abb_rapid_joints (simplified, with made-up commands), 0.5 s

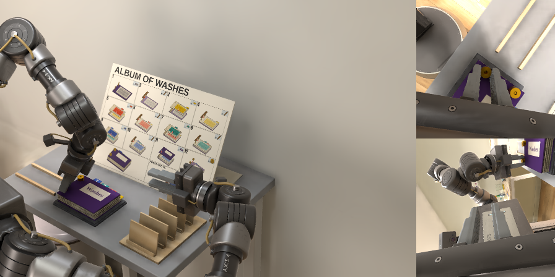R joints 61 60 -46 108 -36 61 -17, 443 -202 212, -28 96 0, 0 0 -100, 20. L joints 126 -2 -119 112 -68 43 136, 381 110 59, -24 37 -90, 84 54 0, 17. Torso joints 529. Camera -325 -1206 1136, 57 61 -54, 72 -69 -2
T_ROB_R: MoveAbsJ [60.8,59.8,-46.0,108.0,-35.9,60.8,-16.7], v10, fine, tool0;
T_ROB_R: g_MoveTo 20.0;
T_ROB_L: MoveAbsJ [125.7,-2.3,-118.9,112.2,-68.4,42.9,135.6], v10, fine, tool0;
T_ROB_L: g_MoveTo 16.6;
Set_torso [529.5];

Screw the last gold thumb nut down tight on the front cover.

T_ROB_L: MoveAbsJ [126.9,-5.2,-118.7,115.6,-68.1,38.0,126.1], v30, fine, tool0;
T_ROB_L: g_MoveTo 12.8;
